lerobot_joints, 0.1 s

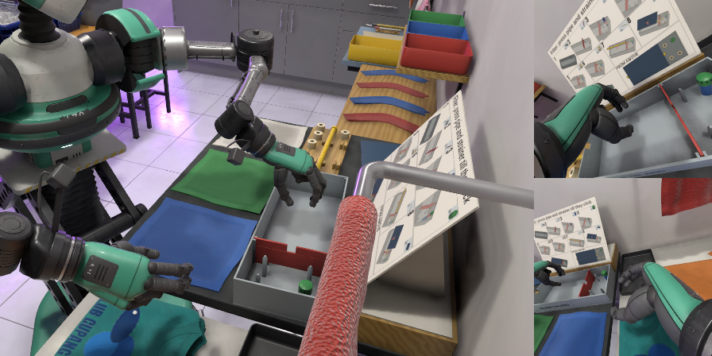R joints 138 46 -147 101 -164 -16 -27, 567 -97 181, -11 78 -62, 99 14 0, 50, tips 15 14 125, 24 79 126, 6 79 125, -10 40 66, -21 39 60. L joints 99 53 -96 113 37 -89 96, 574 240 125, 20 13 -97, -81 -53 -24, 34, tips 15 -22 124, 24 -71 125, 7 -71 125, -10 -40 66, -22 -39 60. Torso joints 226. Base. Camera 969 -353 664, -53 63 -57, 75 66 4
{"right_j1.pos": 137.8, "right_j2.pos": 46.1, "right_j3.pos": -147.4, "right_j4.pos": 101.4, "right_j5.pos": -163.7, "right_j6.pos": -16.5, "right_j7.pos": -27.1, "right_grip.pos": 53, "right_thumb_x.pos": 15.1, "right_thumb_y.pos": 13.7, "right_thumb_z.pos": 124.7, "right_index_x.pos": 23.9, "right_index_y.pos": 79.2, "right_index_z.pos": 125.6, "right_middle_x.pos": 6.3, "right_middle_y.pos": 79.1, "right_middle_z.pos": 125.4, "right_ring_x.pos": -9.8, "right_ring_y.pos": 40.3, "right_ring_z.pos": 65.8, "right_little_x.pos": -21.4, "right_little_y.pos": 38.8, "right_little_z.pos": 59.9, "left_j1.pos": 98.7, "left_j2.pos": 53.3, "left_j3.pos": -95.8, "left_j4.pos": 112.7, "left_j5.pos": 37.1, "left_j6.pos": -88.9, "left_j7.pos": 95.7, "left_grip.pos": 35, "left_thumb_x.pos": 14.6, "left_thumb_y.pos": -22.3, "left_thumb_z.pos": 124.2, "left_index_x.pos": 23.6, "left_index_y.pos": -70.8, "left_index_z.pos": 125.1, "left_middle_x.pos": 6.6, "left_middle_y.pos": -70.9, "left_middle_z.pos": 125.2, "left_ring_x.pos": -10.1, "left_ring_y.pos": -40.5, "left_ring_z.pos": 65.9, "left_little_x.pos": -21.7, "left_little_y.pos": -39.2, "left_little_z.pos": 59.9, "t1.pos": 225.5, "forward.pos": 0.0, "left.pos": 0.0, "turn_left.pos": 0.0}

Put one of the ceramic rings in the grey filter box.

{"right_j1.pos": 137.8, "right_j2.pos": 46.1, "right_j3.pos": -147.4, "right_j4.pos": 101.5, "right_j5.pos": -163.7, "right_j6.pos": -16.4, "right_j7.pos": -27.1, "right_grip.pos": 53, "right_thumb_x.pos": 14.8, "right_thumb_y.pos": 13.5, "right_thumb_z.pos": 124.4, "right_index_x.pos": 23.1, "right_index_y.pos": 79.2, "right_index_z.pos": 126.0, "right_middle_x.pos": 6.5, "right_middle_y.pos": 79.0, "right_middle_z.pos": 125.5, "right_ring_x.pos": -9.8, "right_ring_y.pos": 40.4, "right_ring_z.pos": 65.8, "right_little_x.pos": -21.2, "right_little_y.pos": 38.8, "right_little_z.pos": 60.0, "left_j1.pos": 98.2, "left_j2.pos": 64.2, "left_j3.pos": -95.4, "left_j4.pos": 121.0, "left_j5.pos": 36.4, "left_j6.pos": -86.7, "left_j7.pos": 93.5, "left_grip.pos": 35, "left_thumb_x.pos": 14.7, "left_thumb_y.pos": -22.3, "left_thumb_z.pos": 124.2, "left_index_x.pos": 23.6, "left_index_y.pos": -70.8, "left_index_z.pos": 125.1, "left_middle_x.pos": 6.6, "left_middle_y.pos": -71.0, "left_middle_z.pos": 125.1, "left_ring_x.pos": -10.2, "left_ring_y.pos": -40.1, "left_ring_z.pos": 65.0, "left_little_x.pos": -21.5, "left_little_y.pos": -39.2, "left_little_z.pos": 60.0, "t1.pos": 225.6, "forward.pos": 0.0, "left.pos": 0.0, "turn_left.pos": 0.0}
